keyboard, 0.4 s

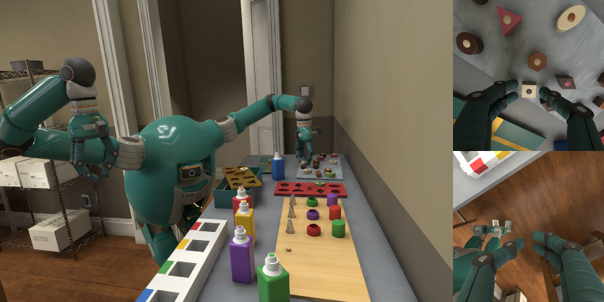R -328 181 631, 0 100 0, -65 0 -76, 12, tips 0 -15 145, 12 14 146, -12 14 147. L 314 346 1143, 0 100 -1, 23 -1 -97, 33, tips 0 26 146, 12 -24 146, -12 -24 147. Base. Camera 378, -2 23 97, 100 9 0

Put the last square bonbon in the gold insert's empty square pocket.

R> x1 L> f2 x10 thumb 0 -5 1 index 0 5 0 middle 0 6 -1
